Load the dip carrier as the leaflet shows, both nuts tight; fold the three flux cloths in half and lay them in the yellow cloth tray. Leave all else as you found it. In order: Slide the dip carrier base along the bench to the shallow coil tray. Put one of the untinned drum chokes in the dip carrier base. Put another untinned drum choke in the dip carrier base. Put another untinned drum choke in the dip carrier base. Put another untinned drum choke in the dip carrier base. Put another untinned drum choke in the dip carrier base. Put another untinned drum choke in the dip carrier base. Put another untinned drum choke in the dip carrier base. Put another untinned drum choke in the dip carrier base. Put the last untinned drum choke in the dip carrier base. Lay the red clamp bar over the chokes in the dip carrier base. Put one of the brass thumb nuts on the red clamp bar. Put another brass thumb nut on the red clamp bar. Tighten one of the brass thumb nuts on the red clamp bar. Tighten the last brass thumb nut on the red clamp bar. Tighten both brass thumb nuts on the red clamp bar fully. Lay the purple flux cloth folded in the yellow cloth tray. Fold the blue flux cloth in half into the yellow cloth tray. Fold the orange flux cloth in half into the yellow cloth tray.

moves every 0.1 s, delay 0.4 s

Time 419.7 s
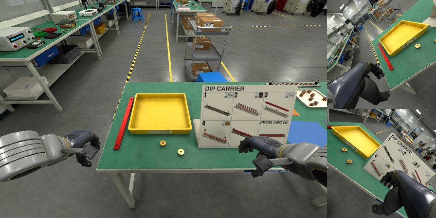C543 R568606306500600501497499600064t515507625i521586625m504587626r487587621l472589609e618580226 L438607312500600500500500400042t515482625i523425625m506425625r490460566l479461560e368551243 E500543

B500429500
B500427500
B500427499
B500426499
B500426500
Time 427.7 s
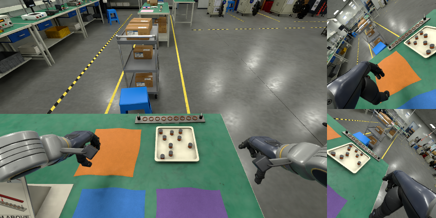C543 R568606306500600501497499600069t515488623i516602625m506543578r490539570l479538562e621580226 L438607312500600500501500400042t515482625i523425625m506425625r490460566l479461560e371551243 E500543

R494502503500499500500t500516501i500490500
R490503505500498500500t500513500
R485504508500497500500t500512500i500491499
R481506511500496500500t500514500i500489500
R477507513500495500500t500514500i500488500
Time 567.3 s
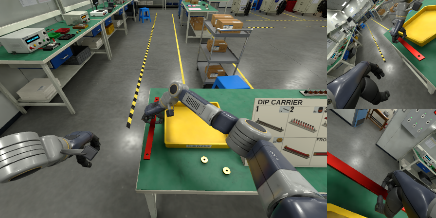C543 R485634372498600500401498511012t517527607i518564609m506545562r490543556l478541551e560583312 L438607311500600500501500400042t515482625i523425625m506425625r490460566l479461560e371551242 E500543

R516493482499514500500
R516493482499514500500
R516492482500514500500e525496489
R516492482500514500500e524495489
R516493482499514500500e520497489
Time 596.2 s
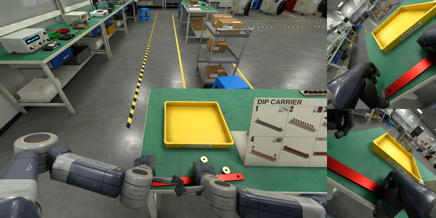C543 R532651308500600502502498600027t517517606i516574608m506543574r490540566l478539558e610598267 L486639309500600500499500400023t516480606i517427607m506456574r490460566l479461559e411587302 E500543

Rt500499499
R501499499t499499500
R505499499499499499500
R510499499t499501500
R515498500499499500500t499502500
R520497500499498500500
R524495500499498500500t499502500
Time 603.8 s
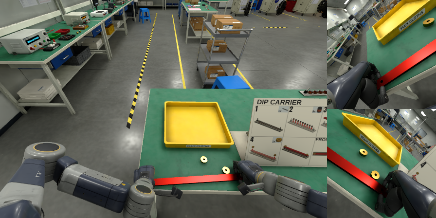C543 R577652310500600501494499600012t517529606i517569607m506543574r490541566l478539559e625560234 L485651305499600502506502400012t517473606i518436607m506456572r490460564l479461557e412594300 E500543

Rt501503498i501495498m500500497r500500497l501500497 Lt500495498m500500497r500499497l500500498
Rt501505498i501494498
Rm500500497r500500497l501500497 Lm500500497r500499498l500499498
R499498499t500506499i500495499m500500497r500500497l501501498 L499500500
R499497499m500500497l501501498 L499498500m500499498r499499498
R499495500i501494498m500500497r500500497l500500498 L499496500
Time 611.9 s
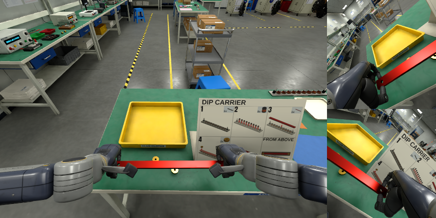C543 R550620309500600501498499600011t518530607i518567608m506545563r490543556l478541551e621551259 L457620309500600503502503400012t517472607i518436608m506455563r490457556l478458551e376571275 E500543

B499431499
B499430499
B499429499
Rt499510495 B500428500
B500427500
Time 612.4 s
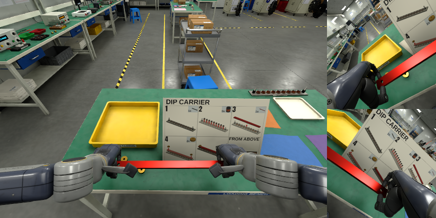C543 R550620309500600501498499600011t518530607i518567608m506545563r490543556l478541551e620551259 L457620309500600503502503400012t517472607i518436608m506455563r490457556l478458551e376571275 E500543

B499427500
B499427499
B499427499
B499427499
B499427500
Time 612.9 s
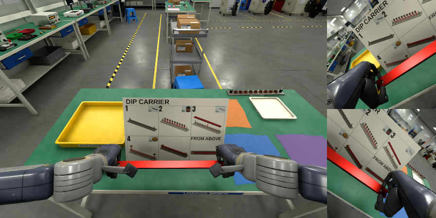C543 R550620309500600501498499600011t518530606i518567608m506545563r490543556l478541551e620551259 L457620309500600503502503400012t517472607i518436608m506455563r490457556l478458551e375571275 E500543

B500428500
B500430500
B499431499
B499432499
B499434500
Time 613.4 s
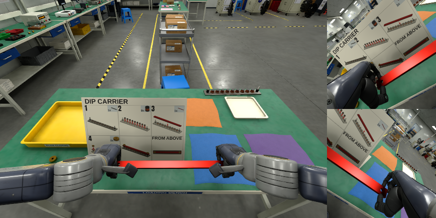C543 R550620309500600501499499600011t518530606i518567608m506545563r490543556l478541551e620551259 L457620309500600503502503400012t517472607i518436608m506455563r490457556l478458551e375571275 E500543

B500437500
B500439499
B499441499
B499443500
B500446500
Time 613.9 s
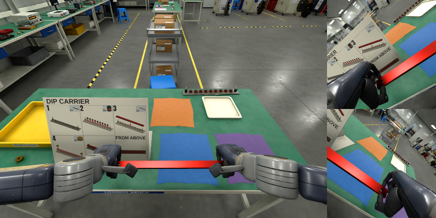C543 R550620309500600501499499600011t518530606i518567608m506545563r490543556l478541551e620551259 L457620309499600503502503400012t517472607i518436608m506455563r490457556l478458551e375571275 E500543

B500449500
B499452499
B499456499
B500459500
B500463500
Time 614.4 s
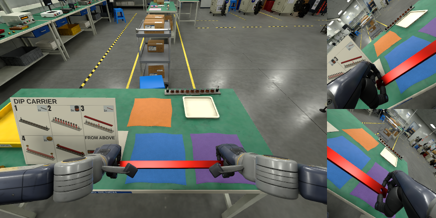C543 R550620309500600501499499600011t518530606i518567608m506545563r490543556l478541551e620551259 L457620309499600503502503400012t517472607i518436608m506455563r490457556l478458551e376571275 E500543

B500466500
B499470500
B500474500
B500479500
B500483500
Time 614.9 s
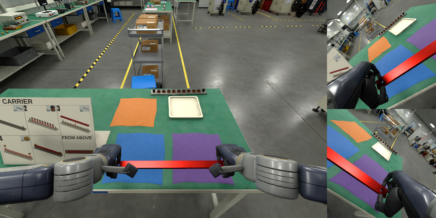C543 R550620309500600501499499600011t518530606i518567608m506545563r490543556l478541551e621551259 L457620309499600503502503400012t517472607i518436608m506455563r490457556l478458551e377571275 E500543

B500486500
B500490500
hold
B500499500
hold
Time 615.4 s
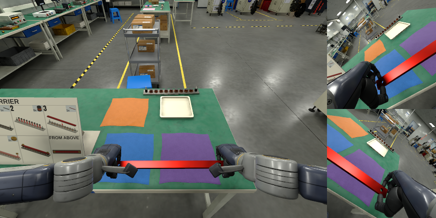C543 R550620309500600501499499600011t518530606i518567608m506545563r490543556l478541551e623551259 L457620309499600503502503400012t517472607i518436608m506455563r490457556l478458551e378571275 E500543

hold
hold
hold
R500500504 L500500504
R500500509 L500500509
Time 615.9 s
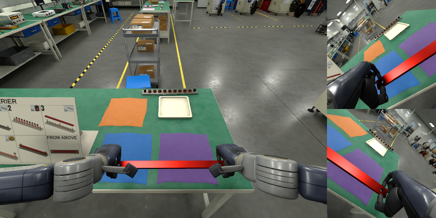C543 R550620309500600501499499600011t518530606i518567608m506545563r490543556l478541551e624551259 L457620309500600503502503400012t517472607i518436608m506455563r490457556l478458551e380571275 E500543

R500501516 L500501515
R500501521 L500501520
R501502527 L501502526
R501502531e495499517 L501503530e505498509
R501503533e494498518 L501503532e507497511
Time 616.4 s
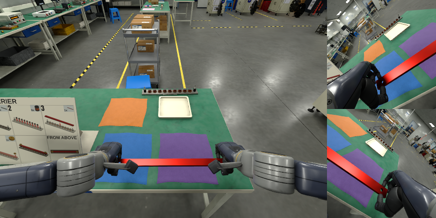C543 R550621312500600501499499600011t518530606i518567608m506545563r490543556l478541551e623551260 L458621312500600503502503400012t517472607i518436608m506455563r490457556l478458551e380571275 E500543

R501502533500499500500e493500518 L501502533501499500500e506498512
R501502533e493502517 L501502532e507500512
R501502532e492502517 L501502532e508500512
R501503532e492503517 L501502532e509501512
R501502533e491503518 L501502532e508499512
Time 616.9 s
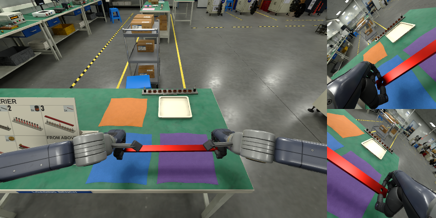C543 R550623328500600500498500600011t518530606i518567608m506545563r490543556l478541551e621552268 L458623328499600502502502400012t517472607i517436608m506455563r490457556l478458551e382570279 E500543

R501503533e489503519 L501503531
R500503532e491504517 L500503532
R501502532501499500500e489504517 L501502532
R501502533e489504517 L501502531
R501502533e487504518 L501502531500499500500
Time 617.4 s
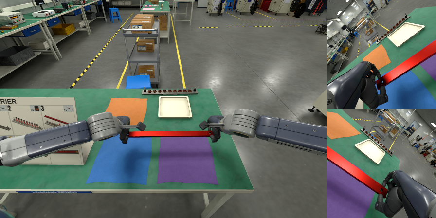C543 R551624347500600500498500600011t518530606i518567608m506545563r490543556l478541551e617553278 L459624346499600503503503400012t517472607i517436608m506455563r490457556l478458551e386570286 E500543

R501502532e487505518 L501502531
R501502527e488505515 L501502527
R500501522 L500502522
R500501516 L500501516
R500498512 L500498511
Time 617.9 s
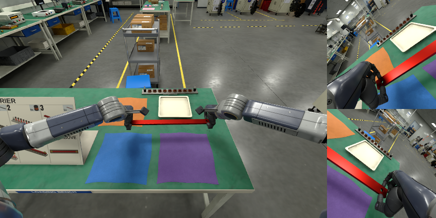C543 R552626366500600500497500600011t518530606i518567608m506545563r490543556l478541551e610554287 L459626364499600502504502400012t517472607i517436608m506455563r490457556l478458551e392569293 E500543

L500500504
R500499500
hold
hold
R499499504 L500499504
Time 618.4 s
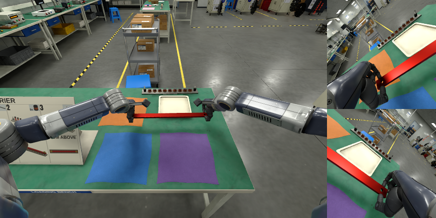C543 R552627376500600500497500600011t517530606i518567608m506545563r490543556l478541551e605556293 L459627374499600502504502400012t517472607i517436608m506455563r490457556l478458551e398570298 E500543

R499500510 L499499510
R498500516 L498500516
R497500521 L497500522
R496500528 L497500528
R496500532e476507518 L496500532e518498513
R496500529e477505518 L496501529e518498512
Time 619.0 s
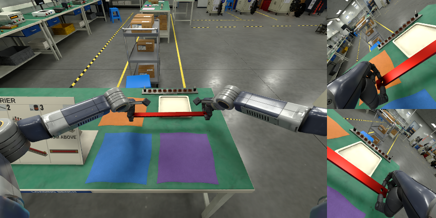C543 R552627379500600501497499600011t517530606i518567608m506545563r490543556l478541551e604557295 L459627377499600502504502400012t517472607i517436608m506455563r490457556l478458551e399570299 E500543

R496500524e479506514 L497500524e516501509
R498500517 L498499517e514501508
R498499511 L499498511
R499498505 L500498505
L500499500
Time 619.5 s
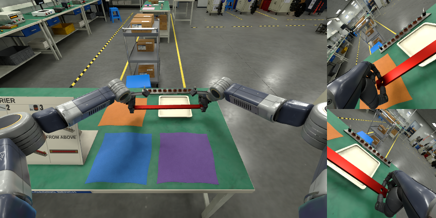C543 R550628394500600500497500600011t517530606i518567608m506545563r490543556l478541551e594560303 L458628392499600502504502400012t517472607i517436608m506455563r490457556l478458551e407570304 E500543

hold
hold
hold
hold
hold
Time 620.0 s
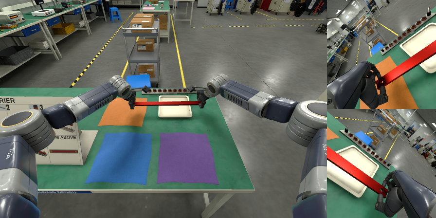C543 R549628400500600501497499600011t517530606i518567608m506545563r490543556l478541551e589562306 L457628398499600502504502400012t517472607i517436608m506455563r490457556l478458551e411570307 E500543

R499498498
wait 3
B502500500
B509498500
B519496500
B529494500
B537492500
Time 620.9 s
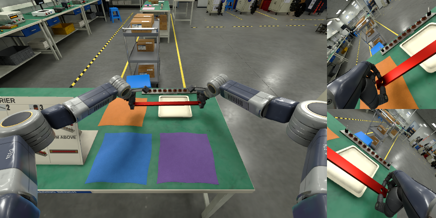C543 R549628400500600501497499600011t517530606i518567608m506545563r490543556l478541551e589562306 L457628398499600502504502400012t517472607i517436608m506455563r490457556l478458551e411570307 E500543

B543490500
B547490500
B548490500
B546490500
B543490500
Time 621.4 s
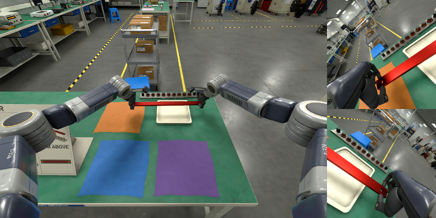C543 R549628400500600501497499600011t517530606i518567608m506545563r490543556l478541551e589562304 L457628399500600502504502400012t516472607i517436608m506455563r490457556l478458551e411571305 E500543

B539491500
B532493500
B524495500
B514497500
hold
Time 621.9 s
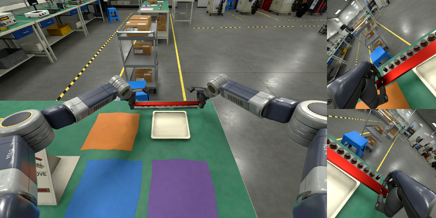C543 R549628400500600501497499600011t517530606i518567608m506545563r490543556l478541551e589562303 L457628398499600502504502400012t516472607i517436608m506455563r490457556l478458551e410570304 E500543

R499497497
hold
hold
hold
hold
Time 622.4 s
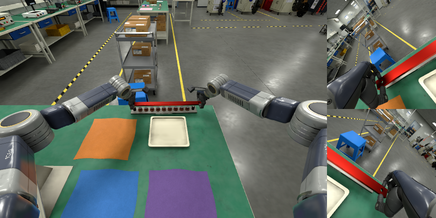C543 R549628399500600501497499600011t517530606i518567608m506545563r490543556l478541551e590561305 L457628397499600502504502400012t516472607i517436608m506455563r490457556l478458551e410570306 E500543

hold
hold
hold
hold
R499501500 L499501500
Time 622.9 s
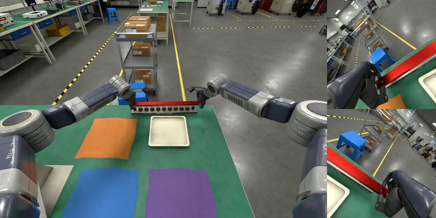C543 R549628400500600501497499600011t517530606i518567608m506545563r490543556l478541551e589562305 L457628398499600502504502400012t516472607i517436608m506455563r490457556l478458551e411570306 E500543

R498502501 L498502501
R497504501 L497504501
R497506502 L497505502
R496508503 L496507503
R495508504 L495509503
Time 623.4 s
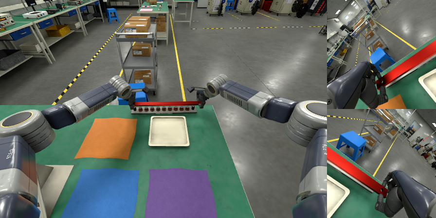C543 R549628400500600501497499600011t517530606i518567608m506545563r490543556l478541551e589562306 L457628398499600502504502400012t516472607i517436608m506455563r490457556l478458551e411570307 E500543

R495507503 L495508503
R496506502 L496506503
R497504501 L497504502
R498502501 L498502500
L499500499
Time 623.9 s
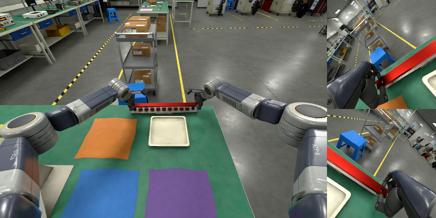C543 R547633403500600501497499600011t517530606i518567608m506545563r490543556l478541551e586565308 L454633400499600502504502400012t517472607i517436608m506455563r490457556l478458551e412573307 E500543

hold
R500499498 L500499499
hold
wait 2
L500498498
hold
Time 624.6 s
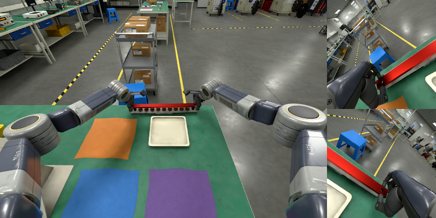C543 R546635404500600501497499600011t517530606i518567608m506545563r490543556l478541551e583567309 L453635402499600502504502400012t516472607i517436608m506455563r490457556l478458551e413574307 E500543

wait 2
R500499500 L500499499
R500499501t501510496 L500499501
R500499503 L500499503
R500499504 L500500504
R500500505 L500500505
R500500507 L500500506
R499500508 L500500507
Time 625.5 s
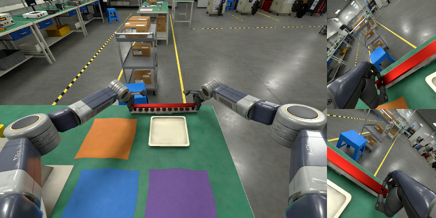C543 R546635404500600501497499600011t517530606i518567608m506545563r490543556l478541551e583567309 L453635402499600502504502400012t517472607i517436608m506455563r490457556l478458551e413574307 E500543

R500500507 L500500507
R500500505 L500501506
R500500503 L500501503
R500501501 L500501501
R500501500 L500501500
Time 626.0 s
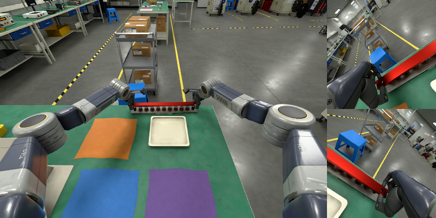C543 R546636408500600500497500600011t517530607i518567608m506545563r490543556l478541551e578569311 L453636406499600502504502400012t517472607i517436608m506455563r490457556l478458551e417575309 E500543

hold
L500499499
hold
hold
hold
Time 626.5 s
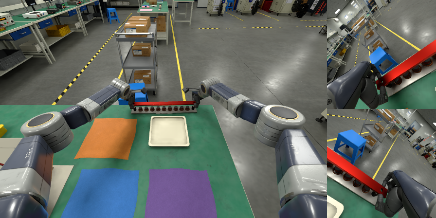C543 R545637411500600501497499600011t517530607i518567608m506545563r490543556l478541551e574570312 L453637409499600502504502400012t517472607i517436608m506455563r490457556l478458551e420575310 E500543

hold
hold
R500498497
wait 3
R500499498 L500499498
R500501498 L500501498
R500502498 L500502498
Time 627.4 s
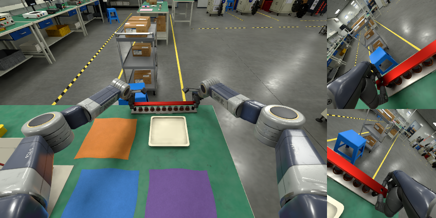C543 R546637411500600501497499600011t517530607i518567608m506545563r490543556l478541551e575570311 L453637409499600502504502400012t517472607i517436608m506455563r490457556l478458551e420575310 E500543

R500502498 L500502499
R500502499 L500502499
R500502499 L500502498
R500502498 L499502498
R500502498 L499502498
R500502498 L500502498
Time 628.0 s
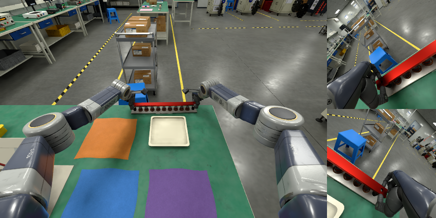C543 R546638411500600501497499600011t517530607i518567608m506545563r490543556l478541551e574571311 L453638409499600502504502400012t516472607i517436608m506455563r490457556l478458551e421576310 E500543

R500502498 L500502498
R500503498 L500502498
R500503498 L500502498
R500502498 L500502499
R500502498t502510495 L500502499
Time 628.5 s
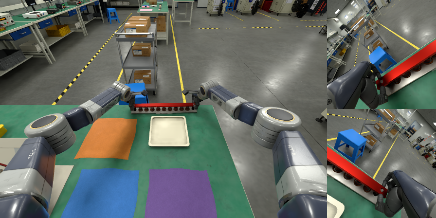C543 R546640411500600501497499600011t517530607i518567608m506545563r490543556l478541551e573572312 L453640409499600502504502400012t517472607i517436608m506455563r490457556l478458551e421577310 E500543

R500502498 L500502498
R500502498 L500502498
L500501498
R500500498
hold
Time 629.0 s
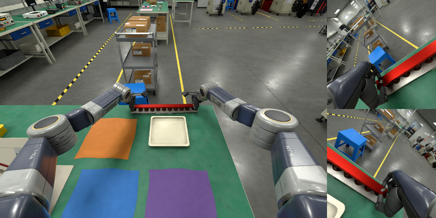C543 R546643411500600501497499600011t518530607i518567608m506545563r490543556l478541551e573573312 L453642409499600502504502400012t517472607i517436608m506455563r490457556l478458551e422578310 E500543

hold
Rt501505498i501495498 L500500498t500495498i501506498
Rt500500501i500499500 Lt500500501i500501500
Rt500498500i500501500 Lt500502500i500499500
R500500498t499497501i499503500 Lt500503500i500497500
Rt499496500i499504500 Lt500504500i500496500
Rt499491501i499508500m500499503r500499502l500499501 Lt499508501i499491499m500501503r500501502l500501501
Rt498491500m500499506r500497503l501497503 Lt499508499i499491499m500501506r500502504l501503503
Rr500498506l500498505 Lt499505499m500500506r500501503l501502505
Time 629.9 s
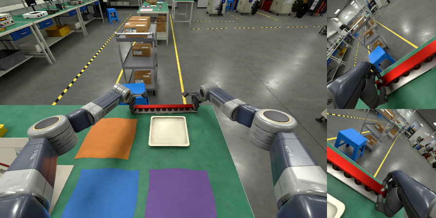C543 R546643411500600501497499600012t518529607i518567608m506545563r490543556l478541551e572574312 L453643409499600503504503400013t516473607i517435609m506455563r490457556l478458551e422579310 E500543

Rt500497499m500500506r500499504 Lt500502499m500500506r500501506
Rm500500505r500500503l500500502 Lm500500505l500500502
Rm500499505r500500502l500501503 Lm500501504r500501505l500500502
Rr500500502 Lr500500502
Rr500500502l501500502 Lm500500501r500500502l501500502
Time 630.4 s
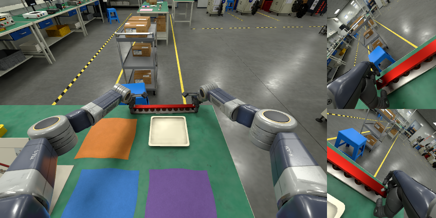C543 R546643411500600501497499600026t516519607i517576608m506544568r490540560l479539554e572574312 L453643409499600502504502400027t516482607i516424608m506456568r490459560l479461554e422579310 E500543

Rr500500502l501500501
R500497498r500500502 L500497499l500500502
R500494498l500500501 L500494499
R500490498e499493502 L500489498l500500501e500494502
R500485498 L500485498e499490503
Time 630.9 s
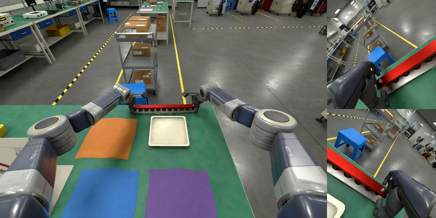C543 R546643411500600501497499600027t517518606i517576608m506543574r490540564l479540558e572574312 L453643409499600502504502400027t516483606i516424608m506457574r490460566l479461558e422579310 E500543

R500481497 L500482498
R500478496 L500478497
R499477493 L500477493
R499478488 L500479487
R500482485 L500482485
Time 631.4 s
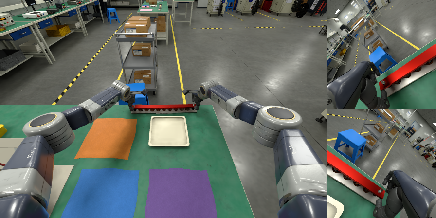C543 R546638411500600501497499600027t517518606i517576608m506543574r490540566l479539559e574571312 L453638409499600503504503400028t516483606i516424608m506456574r490460566l478461559e421576310 E500543

R501485485 L500485486
R500488488 L500488489
R500491492 L500491492
R499495495e501494499 L500494495
R500497497e498496502 L500497497
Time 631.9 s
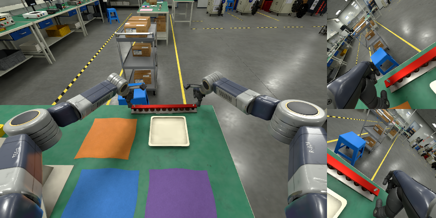C543 R546628406500600501497499600027t517518606i517576608m506543574r490540566l479539559e581564310 L453627404499600503504503400028t516483606i516424608m506456574r490460566l478461559e414571308 E500543

hold
hold
hold
hold
B499500500
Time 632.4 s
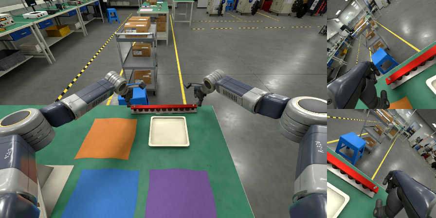C543 R546624403500600501497499600027t517518606i517576608m506543574r490540566l479539559e585560308 L453624401499600503504503400028t516483606i516424608m506456574r490460566l478461559e411569307 E500543

B492500500
B480500500
B465500500
B453500500
B445500500
B441500500
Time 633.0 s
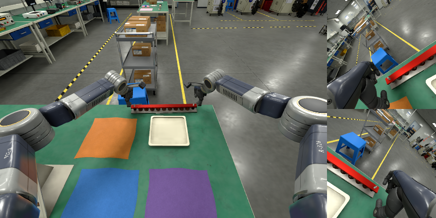C543 R546625403500600500497500600027t517518606i517576608m506543574r490540566l479539559e585560307 L453624401499600502504502400028t516483606i516424608m506456574r490460566l478461559e411569306 E500543

B442500500
B446500500
B454500500
B465500500
B479500500
